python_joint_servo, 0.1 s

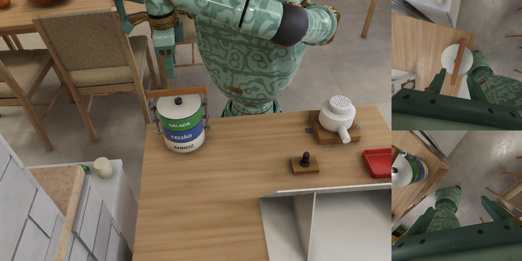R joints 139 53 -79 120 -106 145 -161, 345 -226 296, 0 0 -100, 0 -100 0, 110. L joints 130 5 -83 74 164 -133 67, 475 -16 280, 0 0 -100, -83 -55 0, 50. Torso joints 237. Base. Camera 1017 457 788, -54 -42 -73, -53 84 -10
right.servo_j([2.422, 0.931, -1.382, 2.090, -1.854, 2.524, -2.807])
right.gripper.move(0.110)
left.servo_j([2.267, 0.089, -1.456, 1.297, 2.859, -2.323, 1.163])
left.gripper.move(0.050)
torso.move(0.237)
base.move(0.000, 0.000, 0.000)

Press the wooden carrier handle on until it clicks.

finish()
